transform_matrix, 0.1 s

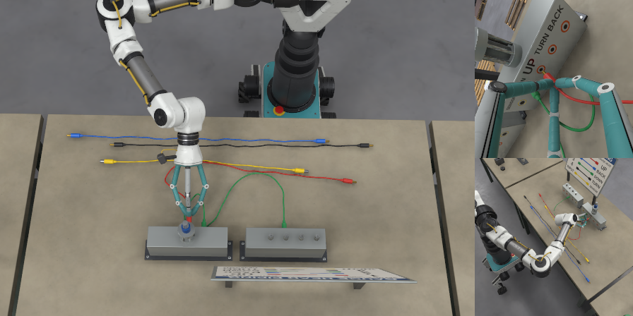R 697 -353 58, 76 2 -65, -65 -1 -76, 3, tips 0 -7 198, 7 5 199, -7 5 199. Base. Camera 1305 -237 1703, -43 1 -90, -2 100 2
matrix: 0.023 -0.646 0.763 0.697 -1.000 -0.012 0.020 -0.353 -0.004 -0.763 -0.646 0.058; gripper: 0.003; thumb: 0.000 -0.007 0.198; index: 0.007 0.005 0.199; middle: -0.007 0.005 0.199
base: 0.000 0.000 0.000

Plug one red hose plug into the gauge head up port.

matrix: 0.024 -0.646 0.763 0.704 -1.000 -0.011 0.022 -0.352 -0.006 -0.763 -0.646 0.059; gripper: 0.010; thumb: 0.000 0.006 0.193; index: -0.011 -0.007 0.190; middle: 0.012 -0.007 0.190
